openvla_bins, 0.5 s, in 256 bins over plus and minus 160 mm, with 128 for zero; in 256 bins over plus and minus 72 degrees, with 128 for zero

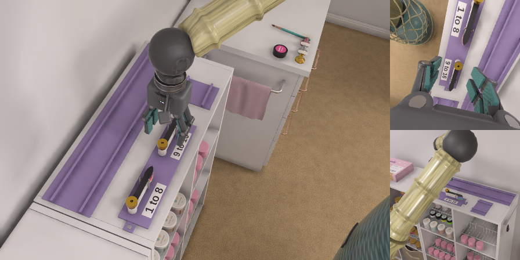R -63 -4 931, -9 60 79, -92 -35 16, 67. Camera 862, 9 -60 -79

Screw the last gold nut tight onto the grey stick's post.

192 132 71 128 128 128 250
